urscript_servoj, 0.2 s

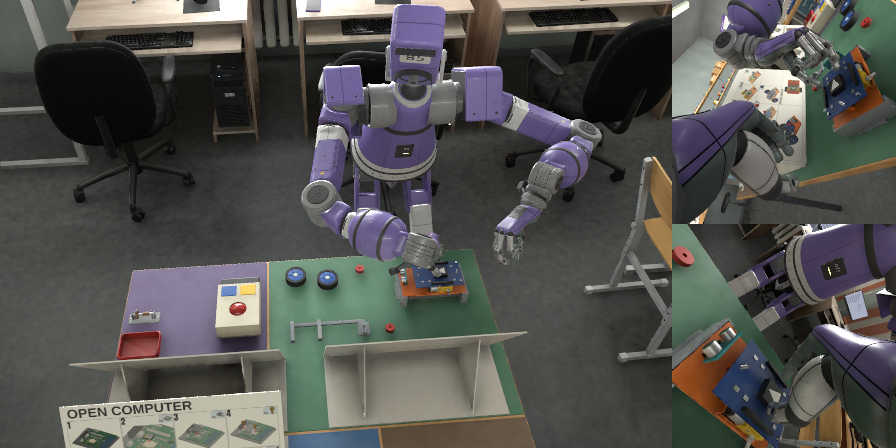R joints 98 19 -72 74 116 -99 -132, 452 22 99, 0 47 -88, -100 0 0, 20, tips 16 22 124, 15 72 125, 6 43 71, -10 40 63. L joints 56 69 -28 126 73 -49 -28, 490 199 152, 49 1 -87, -37 91 -19, 23, tips 15 -28 124, 24 -66 126, 6 -66 125, -10 -40 66. Torso joints 432. Base. Camera 1549 -325 1363, -71 5 -70, 8 100 -1
servoj([1.7056, 0.3233, -1.2612, 1.2926, 2.0173, -1.7201, -2.3010]) # right
rq_move(202) # right
set_thumb([0.016, 0.022, 0.124]) # right
set_index([0.015, 0.072, 0.125]) # right
set_middle([0.006, 0.043, 0.071]) # right
set_ring([-0.010, 0.040, 0.063]) # right
servoj([0.9786, 1.1998, -0.4946, 2.2050, 1.2725, -0.8598, -0.4925]) # left
rq_move(193) # left
set_thumb([0.015, -0.028, 0.124]) # left
set_index([0.024, -0.066, 0.126]) # left
set_middle([0.006, -0.066, 0.125]) # left
set_ring([-0.010, -0.040, 0.066]) # left
set_torso([0.432])
set_base([0.000, 0.000, 0.0000])

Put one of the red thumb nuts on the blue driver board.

servoj([1.7165, 0.3816, -1.2301, 1.3522, 2.0585, -1.7302, -2.2082]) # right
rq_move(222) # right
set_thumb([0.015, 0.024, 0.124]) # right
set_index([0.015, 0.070, 0.125]) # right
set_middle([0.006, 0.043, 0.074]) # right
set_ring([-0.010, 0.040, 0.065]) # right
servoj([0.9795, 1.1987, -0.4952, 2.2055, 1.2706, -0.8614, -0.4911]) # left
set_thumb([0.015, -0.027, 0.124]) # left
set_middle([0.005, -0.065, 0.126]) # left
set_ring([-0.010, -0.040, 0.065]) # left
set_base([0.000, 0.000, 0.0001])
